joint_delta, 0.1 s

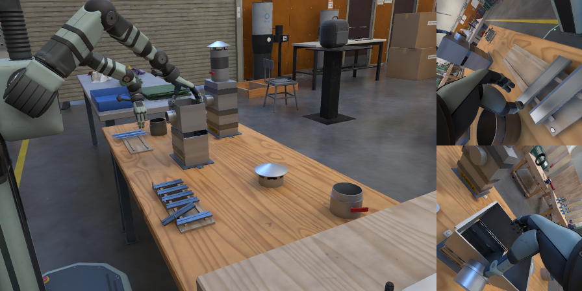R joints 136 -12 37 85 36 -14 7, 577 17 229, -1 -3 -100, 100 3 -1, 81, tips 14 -18 100, 17 92 102, 3 90 105, -11 90 102. L joints 111 54 28 68 32 -61 -149, 466 408 64, 0 0 -100, 1 100 0, 32, tips 13 -17 105, 20 -62 106, 5 -61 106, -8 -34 55. Torso joints 677. Base. Camera 149 -1202 521, 39 85 -34, 90 -43 -4

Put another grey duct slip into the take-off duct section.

R498500499504499505501500t495518504i501484504m500485501r501488502 L500500501501500501501499t500500500m500500500r500500500 B500500500
